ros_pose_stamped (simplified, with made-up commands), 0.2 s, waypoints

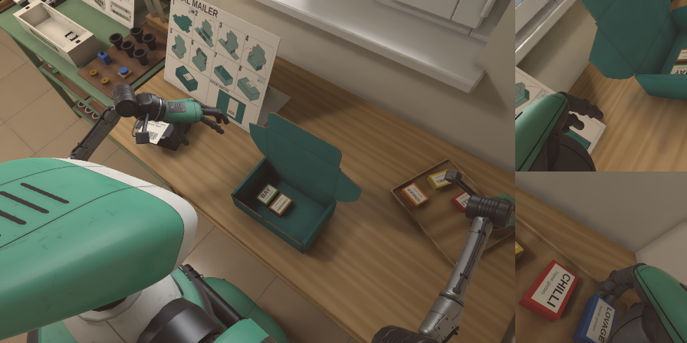R 710 -408 21, 2 -8 -100, 93 -36 5, 51, tips 15 12 124, 24 79 125, 7 79 125, -10 40 59, -21 39 54. L 420 275 127, 15 -10 -98, -81 56 -18, 96, tips 16 3 124, 21 -98 126, 0 -119 121, -12 -99 122, -28 -98 106. Base. Camera 142 -258 870, 33 39 -86, 65 -75 -9
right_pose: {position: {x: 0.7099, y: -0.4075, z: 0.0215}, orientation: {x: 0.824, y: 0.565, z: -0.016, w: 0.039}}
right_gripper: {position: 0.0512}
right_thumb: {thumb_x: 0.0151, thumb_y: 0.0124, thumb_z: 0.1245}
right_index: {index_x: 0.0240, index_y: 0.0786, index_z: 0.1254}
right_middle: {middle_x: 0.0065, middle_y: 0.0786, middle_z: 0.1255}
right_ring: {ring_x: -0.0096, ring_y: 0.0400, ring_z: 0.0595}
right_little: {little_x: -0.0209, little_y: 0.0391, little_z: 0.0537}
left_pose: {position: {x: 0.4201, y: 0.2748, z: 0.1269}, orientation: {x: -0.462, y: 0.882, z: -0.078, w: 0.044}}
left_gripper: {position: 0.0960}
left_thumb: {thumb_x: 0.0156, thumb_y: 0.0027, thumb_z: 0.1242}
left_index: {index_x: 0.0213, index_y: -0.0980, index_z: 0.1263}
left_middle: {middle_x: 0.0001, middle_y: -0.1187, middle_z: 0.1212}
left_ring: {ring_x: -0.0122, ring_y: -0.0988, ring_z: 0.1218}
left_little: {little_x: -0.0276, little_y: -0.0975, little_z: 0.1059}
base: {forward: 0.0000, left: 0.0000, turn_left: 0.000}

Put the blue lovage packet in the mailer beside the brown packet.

right_pose: {position: {x: 0.7101, y: -0.4076, z: 0.0380}, orientation: {x: 0.824, y: 0.565, z: -0.015, w: 0.039}}
right_gripper: {position: 0.0367}
right_thumb: {thumb_x: 0.0158, thumb_y: 0.0243, thumb_z: 0.1235}
right_index: {index_x: 0.0232, index_y: 0.0728, index_z: 0.1246}
right_middle: {middle_x: 0.0063, middle_y: 0.0722, middle_z: 0.1244}
right_ring: {ring_x: -0.0097, ring_y: 0.0401, ring_z: 0.0581}
right_little: {little_x: -0.0205, little_y: 0.0390, little_z: 0.0528}
left_pose: {position: {x: 0.4202, y: 0.2748, z: 0.1269}, orientation: {x: -0.462, y: 0.882, z: -0.078, w: 0.045}}
left_gripper: {position: 0.0959}
left_thumb: {thumb_x: 0.0156, thumb_y: 0.0029, thumb_z: 0.1242}
left_index: {index_x: 0.0213, index_y: -0.0973, index_z: 0.1267}
left_middle: {middle_x: 0.0005, middle_y: -0.1181, middle_z: 0.1212}
left_ring: {ring_x: -0.0123, ring_y: -0.0993, ring_z: 0.1218}
left_little: {little_x: -0.0278, little_y: -0.0986, little_z: 0.1054}
